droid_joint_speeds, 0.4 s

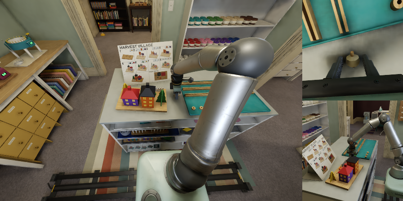R joints 29 28 32 110 -31 52 120, 506 -59 22, -3 -17 -98, -99 14 1, 46. Torso joints 485. Base. Head -2 51. Camera 8 148 590, 62 -2 -78, -3 -100 0

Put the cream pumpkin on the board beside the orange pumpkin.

[0.02, -0.02, 0.01, -0.01, 0.03, 0.02, -0.03, 1.00, 0.000, 0.000, 0.000, 0.000, 0.00, 0.00]
